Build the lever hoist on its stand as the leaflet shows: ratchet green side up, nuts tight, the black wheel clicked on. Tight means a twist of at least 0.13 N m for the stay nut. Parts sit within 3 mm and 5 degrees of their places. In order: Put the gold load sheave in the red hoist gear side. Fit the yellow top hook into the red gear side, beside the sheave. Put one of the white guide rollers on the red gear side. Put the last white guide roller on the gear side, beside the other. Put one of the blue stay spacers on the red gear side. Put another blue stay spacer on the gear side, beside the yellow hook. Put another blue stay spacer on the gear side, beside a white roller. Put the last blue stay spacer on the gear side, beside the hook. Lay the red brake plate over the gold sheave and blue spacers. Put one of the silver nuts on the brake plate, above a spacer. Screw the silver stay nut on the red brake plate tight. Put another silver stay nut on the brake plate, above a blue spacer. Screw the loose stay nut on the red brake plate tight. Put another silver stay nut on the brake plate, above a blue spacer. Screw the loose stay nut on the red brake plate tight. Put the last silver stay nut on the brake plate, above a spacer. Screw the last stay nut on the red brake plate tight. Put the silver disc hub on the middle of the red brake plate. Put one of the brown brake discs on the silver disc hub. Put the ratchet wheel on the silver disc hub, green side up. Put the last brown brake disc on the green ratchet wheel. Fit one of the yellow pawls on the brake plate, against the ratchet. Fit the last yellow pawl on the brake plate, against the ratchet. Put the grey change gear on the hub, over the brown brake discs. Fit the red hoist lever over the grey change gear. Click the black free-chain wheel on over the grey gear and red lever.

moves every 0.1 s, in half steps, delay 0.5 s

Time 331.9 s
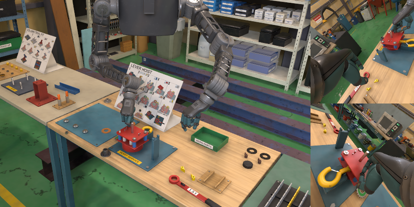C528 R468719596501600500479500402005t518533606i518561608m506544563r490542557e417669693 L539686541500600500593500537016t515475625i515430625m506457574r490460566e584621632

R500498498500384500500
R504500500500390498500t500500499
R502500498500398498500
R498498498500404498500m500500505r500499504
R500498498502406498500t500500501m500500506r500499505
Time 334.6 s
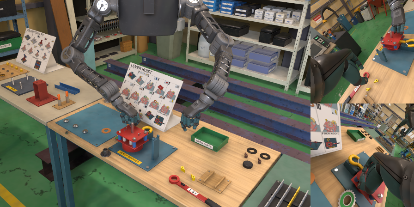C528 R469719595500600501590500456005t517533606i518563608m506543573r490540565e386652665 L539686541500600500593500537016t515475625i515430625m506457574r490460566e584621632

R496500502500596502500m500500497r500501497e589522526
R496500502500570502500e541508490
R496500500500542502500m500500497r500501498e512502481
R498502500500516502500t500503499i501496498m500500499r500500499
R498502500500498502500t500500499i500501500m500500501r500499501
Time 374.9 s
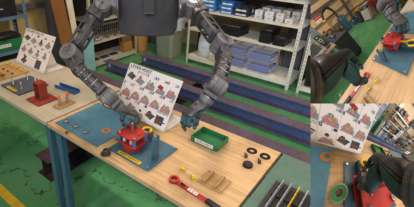C528 R469720595501600500596500529005t517533606i518564608m506544574r490540566e390642646 L538686541500600500593500537016t515475625i515430625m506457574r490460566e584621632

Rm500500497r500500497
R498500500500510500500t501514493i503483491m500500497r500500497
R498500500500524500500m500500497r500500497
R496502500500532500500i503483490m500500497r500500497
R496502500500534500500
R496502502502534500500t502514492m500500497r500501497
R496502502502534500500e479494516
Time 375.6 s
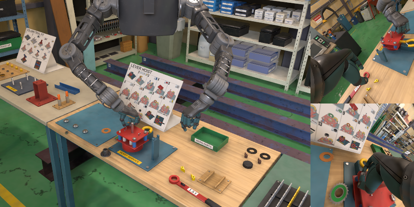C528 R469720595501600500596500529003t518535605i518563608m507544570r490540563e390642646 L538686541500600500593500537016t515475625i515430625m506457574r490460566e584621632

R496502502500534500500
R496502502500534500500t503514492m500501498r500501499
R496502504500534500500
R496502504500536500500
R496502502500536500500t503514492r500501499
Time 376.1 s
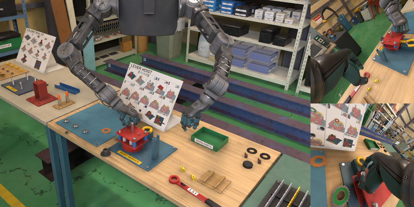C528 R469720595500600500600500505003t517535606i522562608m507544566r490541558e385642650 L539686541500600500593500537016t515475625i515430625m506457574r490460566e584621632

R496502502502534500500
R496502502502534500500
R496502504500534500500
R496500504500534500500
R496500504500534500500
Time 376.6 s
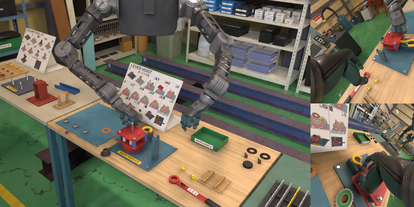C528 R468720595500600500597500476003t517535606i523562608m507545563r490542557e381641654 L539686541500600500593500537016t515475625i515430625m506457574r490460566e584620632

R498502504500534500500
R498502504500534500500
R498500504502534500500t504514492i499483489
R498500502502534500500
R496500502500536502500
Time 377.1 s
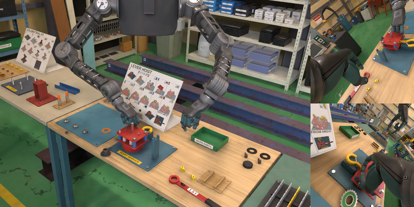C528 R468720595500600500586499449003t518535606i523562608m507545563r490543556e380644660 L539686541500600500593500537016t515475625i515430625m506457574r490460566e584620632

R496500502500536502500i504484490
R496500502500536500500
R496500502500534500500e519520526
R496500502500534500500
R496500502500534500500
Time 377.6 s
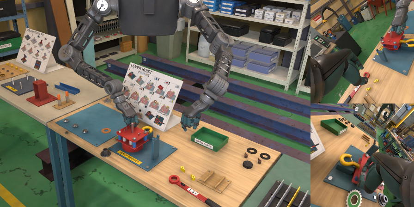C528 R468720595501600500567500426003t520535606i518562608m507545563r490543556e383650667 L539686541500600500593500537016t515475625i515430625m506457574r490460566e584620632

R496500502500534500500
R496500502500534500500
R496500502500536500500t500514492
R496500502500536500500
R496500502500534500500
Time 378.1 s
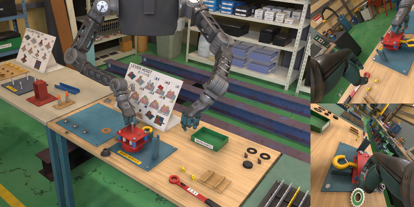C528 R468720595500600500543500410004t521535606i518562608m507545563r490543556e388656674 L539686541500600500593500537016t515475625i515430625m506457574r490460566e584620632

R496500502500534500500
R496500502500534500500
R496500502500536502500
R496500502500536502500e537512507
R496500500500534500500
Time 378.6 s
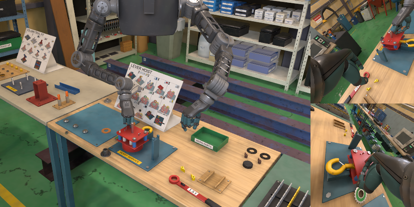C528 R468720596500600500515500401004t521535606i518562608m507545563r490543556e396662680 L539686541500600500593500537016t515475625i515430625m506457574r490460566e584620632

R496500500500524500500
hold
hold
R498500500
Rt499514492
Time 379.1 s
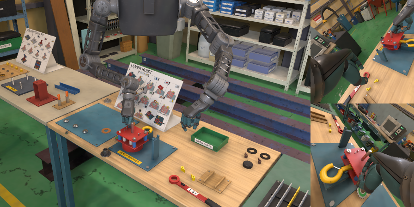C528 R468721596500600500485500401004t521535606i518562608m507545563r490543556e406665684 L539686541500600500593500537016t515475625i515430625m506457574r490460566e584620632

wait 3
R496500500500496500500t499507497i501492496
R496500500500492500500t500499500i500500501
R494500501500488500500t500497501i500502500
R494500501500482500500t500495501i500505500
R498500500500454500500
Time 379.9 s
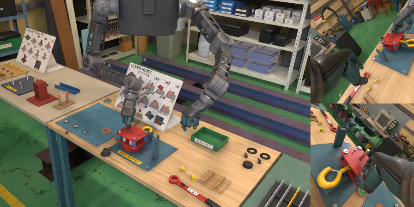C528 R468721596500600500475500403004t520535606i518562608m507545563r490543556e409666684 L539686541500600500593500537016t515475625i515430625m506457574r490460566e583620632

R502500500500422500500t500497501m500500502r500499502
R500500498500396500500t498498499m500499506r500499505e390442444
R500500498500386498500i500500499m500500506r500497506
R498498498500390498500t498499499m500500506r500499505
R500498498500400498500m500500504r500499504
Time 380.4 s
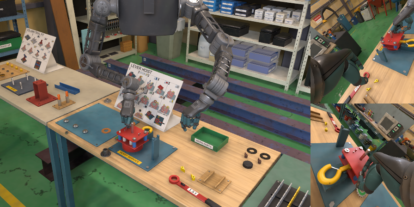C528 R468721596500600500486500401009t521531607i518566608m507545563r490543556e406666684 L538686541500600500593500536016t515475625i515430625m506457574r490460566e583620632

R500500498502408498500t499499500m500499503r500500503
R500500496502414498500
R500500498502418498500i500499500
R500500498500416498500
R502500500500410498500
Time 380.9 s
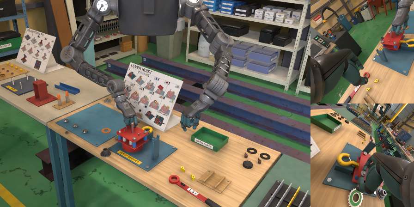C528 R468721596499600500567501426012t518528606i518567608m507544570r490541562e384652670 L538686541500600500593500537016t515475625i515430625m506457574r490460566e584620632

R502498498500410498500t500505500m500500502r500500501
R504498500502436500500
R502498500502466500500i499500500r500500501
hold
R500500500i500501500
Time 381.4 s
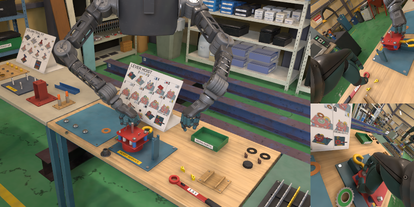C528 R468721595500600499600500491013t518528606i518567608m507543573r490540565e381639651 L538686541500600500593500537016t515475625i515430625m506457574r490460566e583620632

Rt500501500
Rt500499499i501497499
Rt500504497i501492497m500500498r500500498
Rt500502500i500495500m499500500r500500501
R500500500500506500500i500501501r500500501
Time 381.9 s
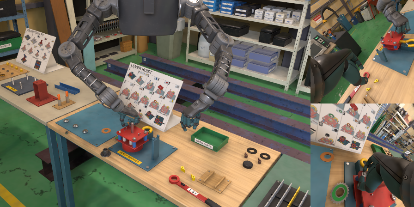C528 R468720595500600500596500529007t518533606i517567608m507543574r490540566e389639644 L538686541500600500593500537016t515475625i515430625m506457574r490460566e583620632

R498500498500518500500t500499500i500498499m500500501r500500501
R498500500500528500500t501505497i502491496m500500498r500500497
R498500500500532500500t502512493i503485492m500500497
R498500500500534500500t501511494i502487493m500500497r500500497e477494514
R496500500500534500500t501513493i502486492m500500497r500500497
R496500500500534500500m500500497r500500497
R496500500500534500500m500500497r500500497
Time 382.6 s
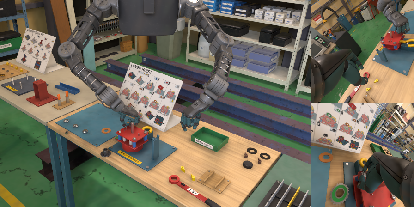C528 R468720595500600500597500524004t518535606i518565608m506543574r490540566e388639645 L538686541500600500593500537016t515475625i515430625m506457574r490460566e583620632

R496500500500534500500m500500497r500501497
R496500500500534500500
R496500498500534500500i503485492m500500497r500501497
R496500498500534500500
R496500498500536500500
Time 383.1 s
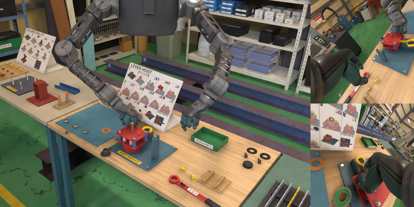C528 R469720595500600500600500496003t518535605i518563607m506543569r490540561e383638648 L539686541500600500593500537016t515475625i515430625m506457574r490460566e583620632

R494500499500536500500m500501498r500501499
R494500501500534500500
R494500501500534500500
R494500501500534500500
R494500501500534502500
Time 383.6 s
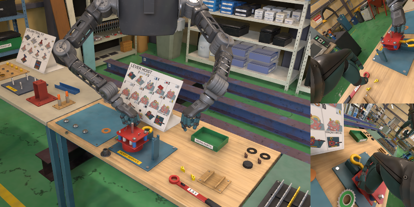C528 R469720595500600500594500467003t518535605i518563607m506543565r490542557e380639653 L539686541500600500593500537016t515475625i515430625m506457574r490460566e583620632

R494500501500534502500
R494500501500534500500
R494500501500534500500
R494500499500536502500
R494500499500536502500e517522527
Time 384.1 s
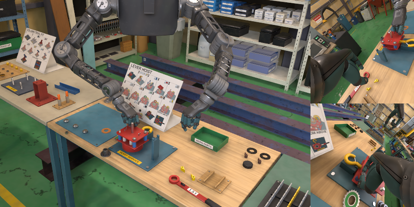C528 R469720596501600500581500441003t518535605i518563608m506544563r490543556e379643659 L539686541500600500593500537016t515475625i515430625m506457574r490460566e584620632

R492500499500536500500
R492500499500534500500
R492500501500534502500
R492500501500534502500
R492500501500536502500
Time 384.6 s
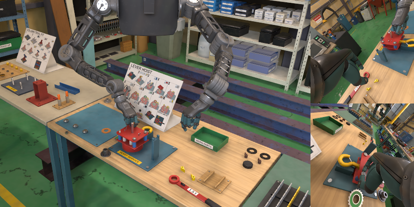C528 R469720596501600500560500420003t518535605i518563608m506544563r490543556e383650667 L539686541500600500593500537016t515475625i515430625m506457574r490460566e583620632

R492500501500536502500
R492498501500534502500
R492498501500534502500
R498500500500498500500
R498500500500486500500
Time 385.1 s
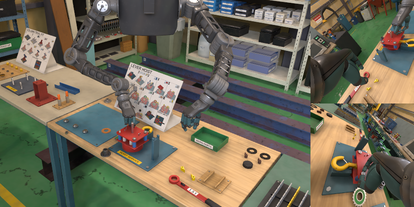C528 R469721596501600500534500406003t518535605i518563608m506544563r490543556e388656673 L539686541500600500593500537016t515475625i515430625m506457574r490460566e583620632

R496500500
hold
hold
hold
R496500500500494500500t500511493i503487492m500501500
